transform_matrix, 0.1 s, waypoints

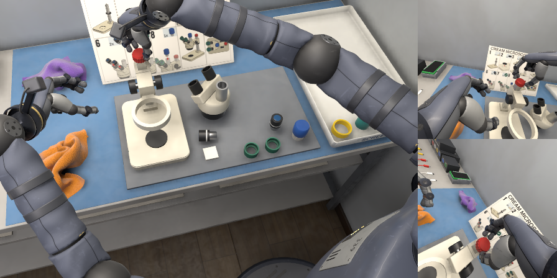R 733 18 1050, 0 1 -100, 100 10 0, 33, tips 11 22 124, 24 70 125, 6 70 125, -10 43 56, -22 41 51. L 688 184 1047, -9 -74 -67, -99 13 0, 56, tips 15 -12 124, 24 -82 125, 7 -82 125, -10 -40 66, -21 -39 59. Base. Camera 158 287 1671, 39 -34 -86, -63 -78 2
right matrix: -0.096 0.995 0.003 0.733 0.995 0.095 0.005 0.018 0.005 0.003 -1.000 1.050; gripper: 0.033; thumb: 0.011 0.022 0.124; index: 0.024 0.070 0.125; middle: 0.006 0.070 0.125; ring: -0.010 0.043 0.056; little: -0.022 0.041 0.051
left matrix: -0.085 -0.992 -0.094 0.688 -0.660 0.127 -0.740 0.184 0.746 -0.001 -0.666 1.047; gripper: 0.056; thumb: 0.015 -0.012 0.124; index: 0.024 -0.082 0.125; middle: 0.007 -0.082 0.125; ring: -0.010 -0.040 0.066; little: -0.021 -0.039 0.059
base: 0.000 0.000 0.000

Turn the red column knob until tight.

right matrix: -0.108 0.994 0.002 0.732 0.994 0.108 0.003 0.016 0.003 0.002 -1.000 1.066; gripper: 0.047; thumb: 0.013 0.013 0.124; index: 0.024 0.080 0.125; middle: 0.006 0.080 0.125; ring: -0.010 0.041 0.060; little: -0.022 0.041 0.054
left matrix: -0.092 -0.991 -0.095 0.687 -0.662 0.132 -0.738 0.184 0.744 -0.005 -0.668 1.047; gripper: 0.055; thumb: 0.015 -0.011 0.124; index: 0.024 -0.082 0.126; ring: -0.010 -0.041 0.066; little: -0.021 -0.039 0.060
base: 0.000 0.000 -0.001
